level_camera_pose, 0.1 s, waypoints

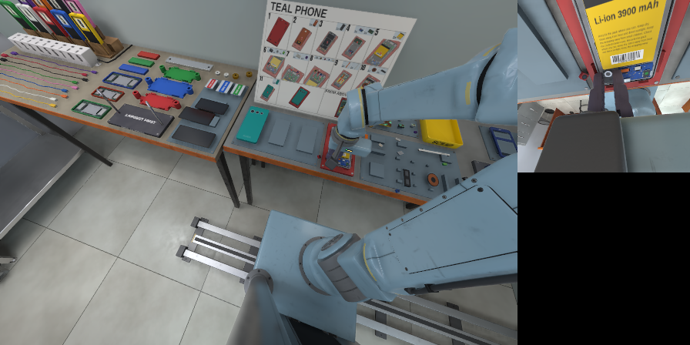R 230 462 300, -1 100 0, 95 1 -30, 12. Base. Camera 1310, 0 89 46, 100 0 0
R557615325499600500595501470012 B500500500

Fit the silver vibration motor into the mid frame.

R558612325500600501595500470023
